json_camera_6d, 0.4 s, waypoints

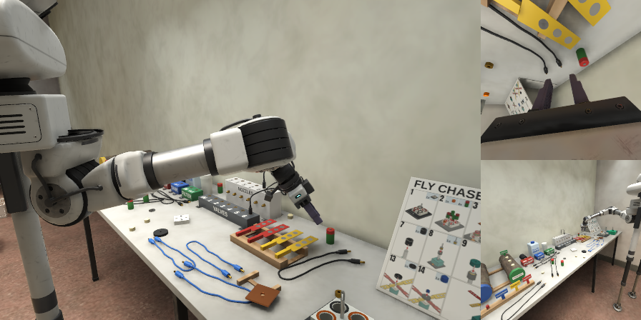R 230 173 941, 60 79 13, 7 -22 97, 34. Base. Camera 504, -4 -97 -22
{"arm": {"position": [0.230, 0.173, 0.941], "rotation": [-0.793, 0.579, 0.189, 0.071, -0.221, 0.973], "gripper": 0.034}, "base": [0.000, 0.000, 0.000]}

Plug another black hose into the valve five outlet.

{"arm": {"position": [0.265, 0.213, 0.932], "rotation": [-0.754, 0.652, 0.082, -0.077, -0.212, 0.974], "gripper": 0.034}, "base": [0.000, 0.000, 0.000]}
